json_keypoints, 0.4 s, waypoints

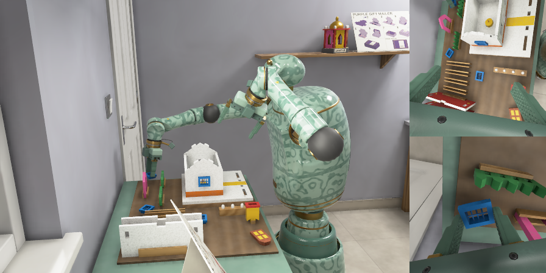R 702 -127 862, 17 10 -98, -41 91 2, 46. L 362 242 1153, 41 -38 -83, -88 8 -48, 110. Base. Camera 549 1469 1479, -6 -96 -28, -100 7 -3
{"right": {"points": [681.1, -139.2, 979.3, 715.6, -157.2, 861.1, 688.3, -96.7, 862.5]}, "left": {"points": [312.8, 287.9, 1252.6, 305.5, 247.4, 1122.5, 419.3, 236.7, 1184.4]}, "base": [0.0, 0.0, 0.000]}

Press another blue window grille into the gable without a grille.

{"right": {"points": [656.8, -172.2, 1027.6, 668.8, -164.2, 904.5, 656.7, -106.8, 922.4]}, "left": {"points": [312.5, 287.7, 1252.8, 305.3, 247.2, 1122.6, 419.0, 236.5, 1184.6]}}
